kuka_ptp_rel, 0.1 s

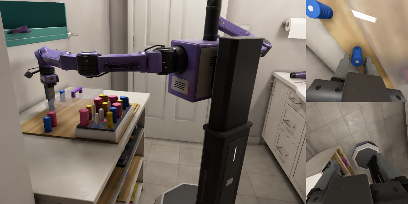R joints 157 89 53 123 46 151 -148, 353 -371 1062, 0 0 -100, -83 -55 0, 94. L joints 84 71 94 60 -57 -107 -64, 513 604 874, 0 0 -100, -100 -6 0, 38. Torso joints 690. Camera -654 828 1266, 75 -56 -34, -59 -81 4

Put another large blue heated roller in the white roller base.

L: PTP_REL {A1 -0.10, A2 -0.07, A3 -0.13, A4 -0.07, A5 -0.06, A6 0.30, A7 -0.14}
